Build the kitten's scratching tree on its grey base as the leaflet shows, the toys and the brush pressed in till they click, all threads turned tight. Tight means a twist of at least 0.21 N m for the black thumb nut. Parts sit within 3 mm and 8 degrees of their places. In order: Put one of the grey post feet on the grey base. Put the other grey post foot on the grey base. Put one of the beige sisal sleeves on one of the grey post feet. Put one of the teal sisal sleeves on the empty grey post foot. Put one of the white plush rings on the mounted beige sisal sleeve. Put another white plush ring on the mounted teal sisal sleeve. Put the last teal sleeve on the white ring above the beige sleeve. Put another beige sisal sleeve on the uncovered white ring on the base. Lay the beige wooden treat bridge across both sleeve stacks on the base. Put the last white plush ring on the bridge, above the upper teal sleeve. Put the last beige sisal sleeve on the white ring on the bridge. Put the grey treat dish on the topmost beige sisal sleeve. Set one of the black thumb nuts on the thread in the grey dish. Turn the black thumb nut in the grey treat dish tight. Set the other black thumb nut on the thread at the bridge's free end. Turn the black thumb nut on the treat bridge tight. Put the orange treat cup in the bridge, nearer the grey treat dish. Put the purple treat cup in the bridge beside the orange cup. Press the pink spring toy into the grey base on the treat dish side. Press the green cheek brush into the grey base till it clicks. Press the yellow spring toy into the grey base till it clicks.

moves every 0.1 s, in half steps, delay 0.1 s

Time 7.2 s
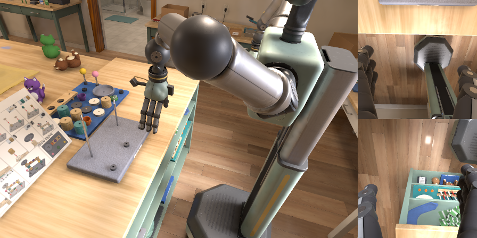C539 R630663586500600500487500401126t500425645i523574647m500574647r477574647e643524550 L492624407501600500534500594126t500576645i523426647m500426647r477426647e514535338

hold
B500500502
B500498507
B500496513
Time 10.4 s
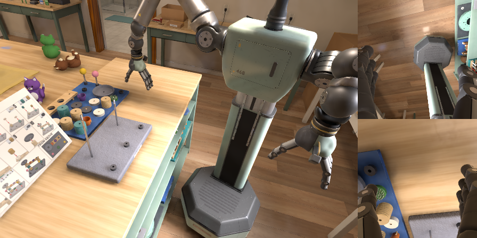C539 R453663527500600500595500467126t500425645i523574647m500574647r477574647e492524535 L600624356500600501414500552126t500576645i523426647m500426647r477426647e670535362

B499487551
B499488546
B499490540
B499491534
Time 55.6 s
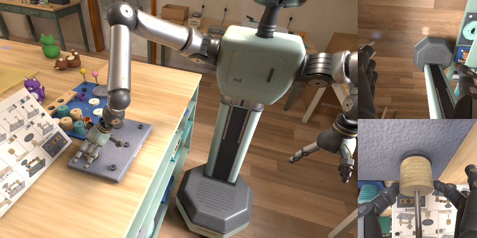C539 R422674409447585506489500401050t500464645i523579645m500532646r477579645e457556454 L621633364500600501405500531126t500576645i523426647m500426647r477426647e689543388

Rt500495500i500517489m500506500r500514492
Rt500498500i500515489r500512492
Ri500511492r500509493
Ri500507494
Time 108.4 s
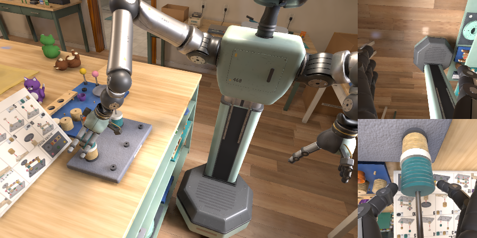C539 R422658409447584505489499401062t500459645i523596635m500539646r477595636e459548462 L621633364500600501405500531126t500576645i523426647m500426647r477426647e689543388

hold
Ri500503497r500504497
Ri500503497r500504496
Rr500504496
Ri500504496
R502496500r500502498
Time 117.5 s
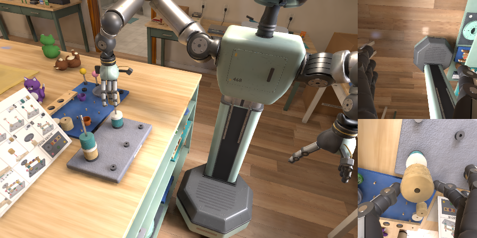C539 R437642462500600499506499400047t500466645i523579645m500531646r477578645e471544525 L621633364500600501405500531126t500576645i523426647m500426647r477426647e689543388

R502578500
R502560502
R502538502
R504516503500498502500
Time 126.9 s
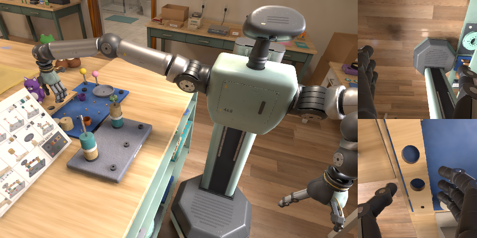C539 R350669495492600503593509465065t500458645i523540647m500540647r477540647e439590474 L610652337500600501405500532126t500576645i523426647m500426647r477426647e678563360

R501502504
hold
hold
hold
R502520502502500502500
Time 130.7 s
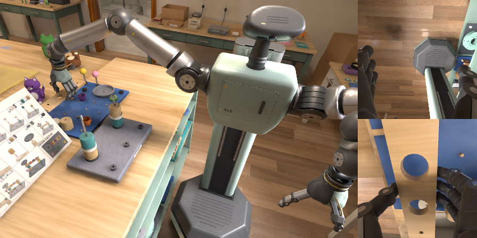C539 R367663494489599503595511472052t500464645i523534647m500534647r477534647e450567481 L610652337500600501405500532126t500576645i523426647m500426647r477426647e678563360

R600458482
R601460478
R598464472
R587472463e563454511
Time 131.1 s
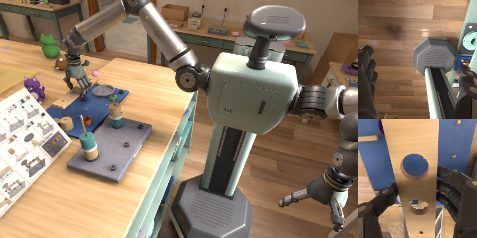C539 R388655490490599503595511472052t500464645i523534647m500534647r477534647e466549484 L610652337501600501405500532126t500576645i523426647m500426647r477426647e678563360

R579478455e552484552
R568486439e537506567 L502498500
R555496422e514516550
R534506405e481532531
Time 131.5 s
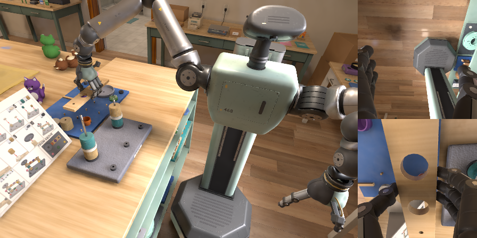C539 R404651478490599503595511472052t500464645i523534647m500534647r477534647e478544493 L610652337500600501405500532126t500576645i523426647m500426647r477426647e678563360

R514514397e451550518
R502520394e436554501
R497522399
R502518415
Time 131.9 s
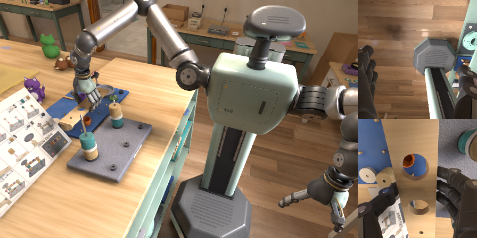C539 R406655456490599503596510472052t500464645i523534647m500534647r477534647e471553498 L610652336500600501405500532126t500576645i523426647m500426647r477426647e678563360

R507510436
R509502465
R506498489
hold
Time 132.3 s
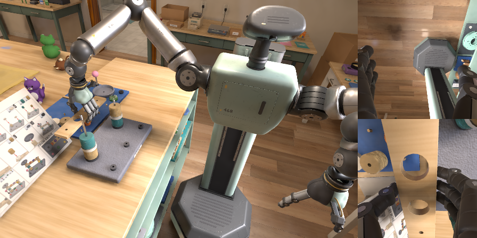C539 R407658444490599504596510472052t500464645i523534647m500534647r477534647e463556491 L610652336500600501405500532126t500576645i523426647m500426647r477426647e678563360

R502498502
hold
R502488500e498492500 L502492500e498492498
R502474500e498478500 L504476501e498478498
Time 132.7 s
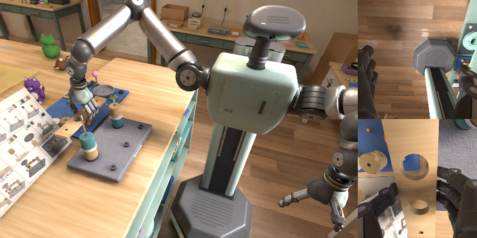C539 R407658445490599503596510472052t500464645i523534647m500534647r477534647e463556492 L610652337500600501405500532126t500576645i523426647m500426647r477426647e678563360

R504458503e500462500 L504460503e498464500
R504448503e502456498 L504450503e498456502
R502446502e502454498 L502448500e498454502
R502452500e500458498 L502454500e498458500
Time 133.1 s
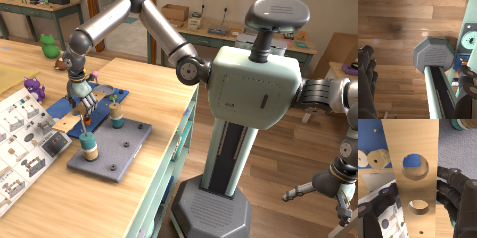C539 R407649445490599503596510472052t500464645i523534647m500534647r477534647e464549492 L610643337500600501405500532126t500576645i523426647m500426647r477426647e678556360

R502456500e498460498 L502460500e498460498
R504458501e498458498 L504460501e498460498
R504460501e498458500 L504462501e498458498
R504470503e494466499 L504474503e497466495
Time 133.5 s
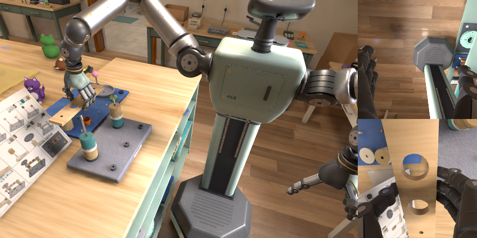C539 R407640444490599503596510472052t500464645i523534647m500534647r477534647e464540492 L610634336500600501405500532126t500576645i523426647m500426647r477426647e678547360

L504488503
hold
hold
hold
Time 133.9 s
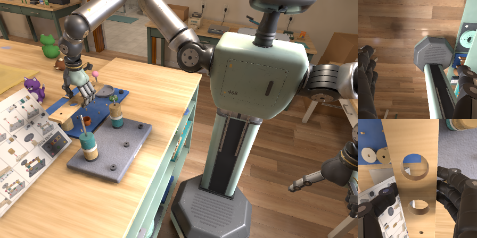C539 R407638445491600503596510472052t500464645i523534647m500534647r477534647e463535492 L610632337500600501405500532126t500576645i523426647m500426647r477426647e678543360

hold
B499500500
B490499500
B474498499
B460497499
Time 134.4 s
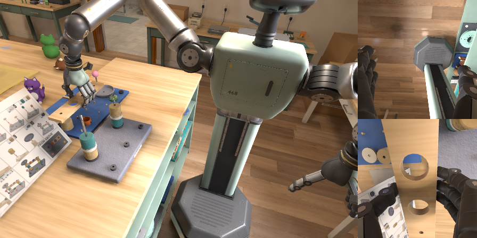C539 R407637445490599503596510472052t500464645i523534647m500534647r477534647e464535493 L610632337500600501405500532126t500576645i523426647m500426647r477426647e679542361

B452497499
B451496499
B459497499
B474498499
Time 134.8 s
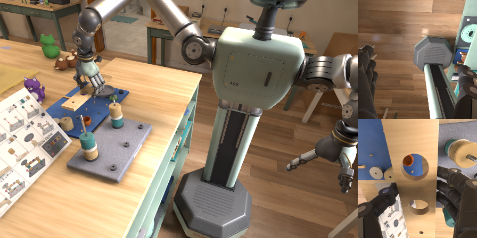C539 R412637466490599503595510472052t500464645i523534647m500534647r477534647e469535512 L615631358500600500405500532126t500576645i523426647m500426647r477426647e684542380

B491499500
hold
hold
hold
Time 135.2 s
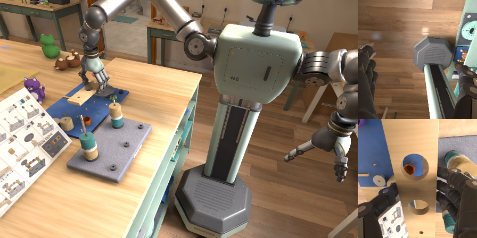C539 R413637472490599503595510472052t500464645i523534647m500534647r477534647e470535518 L616632363500600501405500532126t500576645i523426647m500426647r477426647e684543386

hold
hold
hold
hold
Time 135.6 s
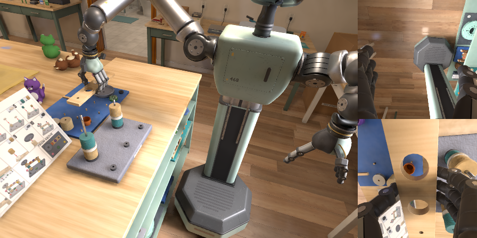C539 R414637472490599503595510472052t500464645i523534647m500534647r477534647e470535518 L616631363500600501405500532126t500576645i523426647m500426647r477426647e685542386

hold
hold
R524482493
R546466483
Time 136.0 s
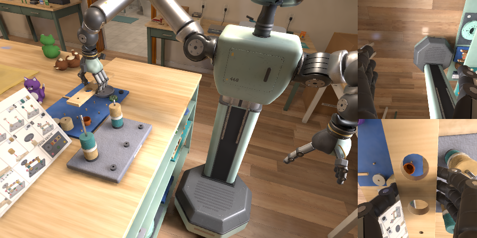C539 R413637471490599503595510472052t500464645i523534647m500534647r477534647e470535518 L616632362500600501405500532126t500576645i523426647m500426647r477426647e684543386

R565458475e517492516
R574458467e510504520
R577464465
R573472466
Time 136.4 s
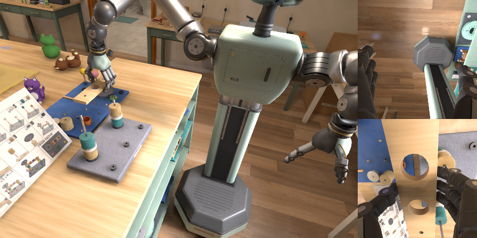C539 R426630466490599503595511472052t500464645i523534647m500534647r477534647e474534522 L617632363500600501405500532126t500576645i523426647m500426647r477426647e685543386

R561488472498500498500
R543504482
R524508493
hold
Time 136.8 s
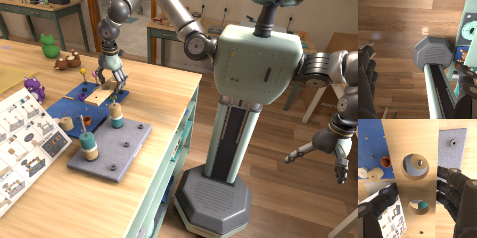C539 R438627459490599503595510472052t500464645i523534647m500534647r477534647e475533523 L616632363500600501405500532126t500576645i523426647m500426647r477426647e684543386

hold
R502498500
R500494498
R495480485
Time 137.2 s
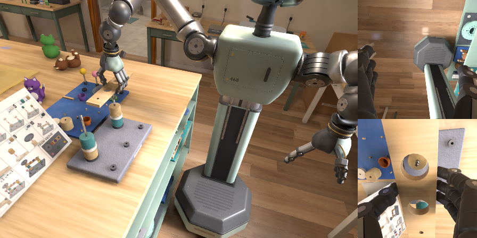C539 R439628459491600502595510472052t500464645i523534647m500534647r477534647e475534523 L616632363500600501405500532126t500576645i523426647m500426647r477426647e685543386

R489466467
R484470452500500498500
R480482441
R478496438498502498500
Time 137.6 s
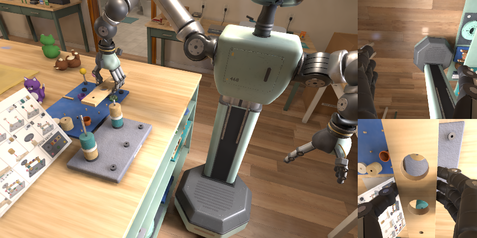C539 R436623452491600503596509472052t500464645i523534647m500534647r477534647e473532517 L616632363500600501405500532126t500576645i523426647m500426647r477426647e684543386

R477504442
R480512449
R486518458
R493516476
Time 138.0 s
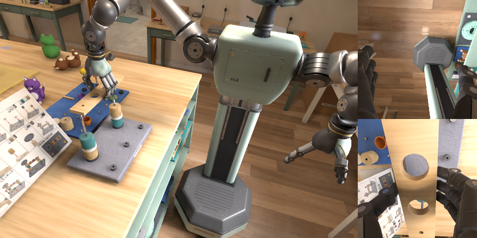C539 R431625439493600503595508471052t500464645i523534647m500534647r477534647e467532504 L616632363500600501405500532126t500576645i523426647m500426647r477426647e685543386

R500512492
R502510500
R504508503
R502504502
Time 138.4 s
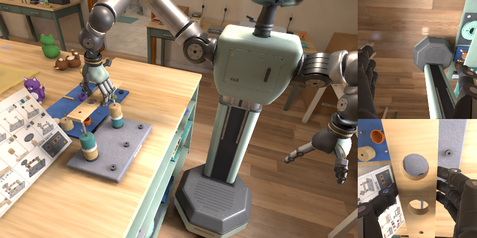C539 R430628436493600502595508471052t500464645i523534647m500534647r477534647e464534501 L616632363500600501405500532126t500576645i523426647m500426647r477426647e685543386

hold
hold
hold
hold
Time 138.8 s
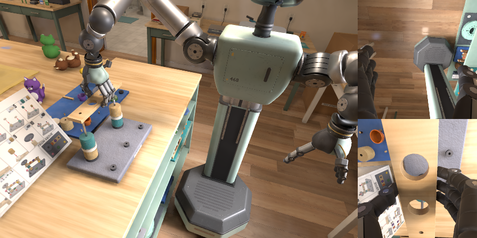C539 R430629436492600502595508471052t500464645i523534647m500534647r477534647e464534501 L616632363500600501405500532126t500576645i523426647m500426647r477426647e685543386

hold
R504496503
hold
R504498503
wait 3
R502518502t500527493i500484496m500484496r500483496
R502538502
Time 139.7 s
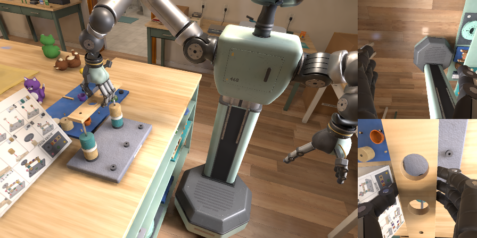C539 R430630436492600502595508471052t500464645i523534647m500534647r477534647e464534501 L616632363500600501405500532126t500576645i523426647m500426647r477426647e685543386

R504550503
R502552502
R502544502
R502536502
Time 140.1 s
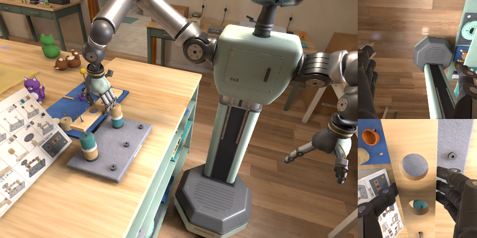C539 R430641436493600502595508471052t500464645i523534646m500534646r477534646e460539500 L616632363500600501405500532126t500576645i523426647m500426647r477426647e685543386

R504522503
R502512502e498500491
R504508503
R504508503
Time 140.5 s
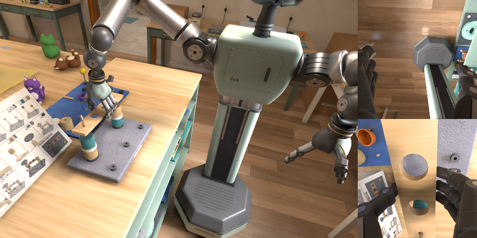C539 R430646436492600502595508471052t500464645i523534646m500534646r477534646e458542499 L616632363500600501405500532126t500576645i523426647m500426647r477426647e685543386

hold
R502500502
hold
hold
R502516502
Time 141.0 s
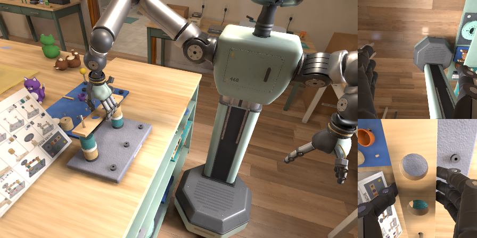C539 R430647436492600502595508471052t500464645i523534646m500534646r477534646e458542499 L616632363500600501405500532126t500576645i523426647m500426647r477426647e685542386

R502532502
R502532502
R502520502
R504510503
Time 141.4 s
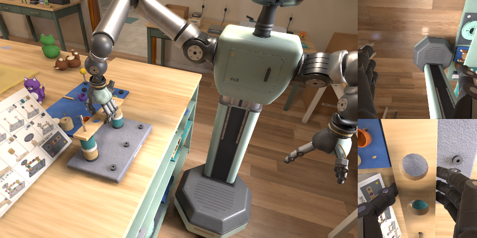C539 R430652436493600502595508471052t500464645i523534646m500534646r477534646e456545498 L616632363500600501405500532126t500576645i523426647m500426647r477426647e685543386

hold
hold
Rt500523494i500491498m500485497r500490498
Rt500518498i500498501m500493500r500498501
Rt500499505i500521504m500507503r500520504
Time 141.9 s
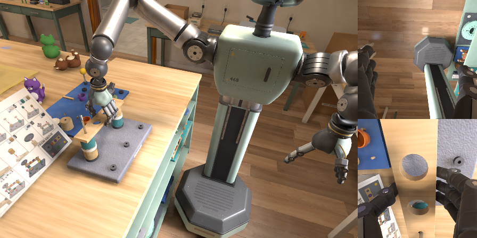C539 R430654436492600502595508471052t500464645i523534646m500534646r477534646e455545498 L616632363500600501405500532126t500576645i523426647m500426647r477426647e685542386

Rt500475504i500549495m500526503r500550495
Rt500462500i500561484m500532500r500561483
Rt500464497i500542485m500532497r500547480
Ri500521489
